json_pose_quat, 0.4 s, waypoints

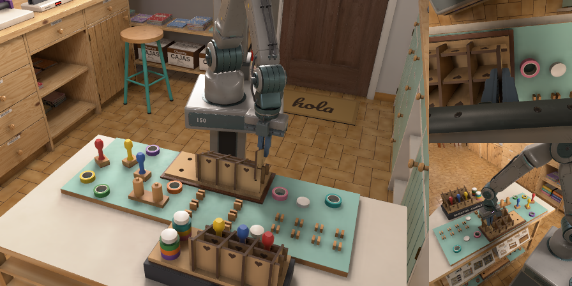R 454 163 930, 0 0 -100, 23 97 0, 5. Base. Camera 1424 162 1592, -83 -12 -55, -14 99 0
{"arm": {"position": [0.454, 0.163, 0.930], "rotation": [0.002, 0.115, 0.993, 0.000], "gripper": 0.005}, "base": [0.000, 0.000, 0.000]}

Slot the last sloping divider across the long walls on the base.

{"arm": {"position": [0.454, 0.163, 0.923], "rotation": [0.001, 0.113, 0.994, 0.000], "gripper": 0.000}}
